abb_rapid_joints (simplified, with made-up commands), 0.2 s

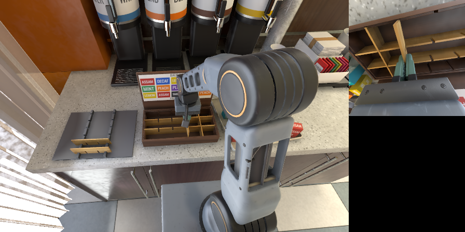R joints -12 16 119 0 47 13, 427 80 77, -4 -1 -100, 0 100 -1, 3. Torso joints 496. Base. Head -4 53. Camera 14 161 646, 60 -4 -80, -7 -100 0
MoveAbsJ [-12.4,16.4,119.3,-0.2,46.7,12.7], v10, fine, tool0;
g_MoveTo 2.9;
Set_torso [496.0];
Set_base [0.0,0.0,0.0];
Set_head [-4.1,53.0];

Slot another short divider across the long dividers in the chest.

MoveAbsJ [-12.4,16.5,119.7,-0.3,45.8,12.7], v20, fine, tool0;
g_MoveTo 0.0;
